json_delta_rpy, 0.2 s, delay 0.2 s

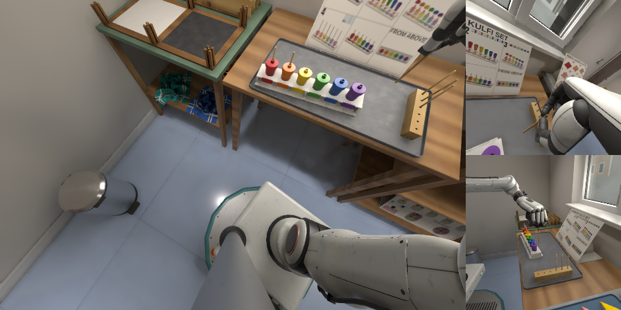R 624 50 242, 10 -6 -99, 85 -52 12, 0, tips 24 55 154, 26 78 157, 9 63 96, -14 58 85, -31 57 77. Base. Camera -16 192 550, 28 23 -93, 63 -78 0

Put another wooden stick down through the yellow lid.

{"arm": {"position": {"x": -14.9, "y": 44.1, "z": -0.6}, "rotation": {"roll": 0.3, "pitch": 0.1, "yaw": 0.8}}}
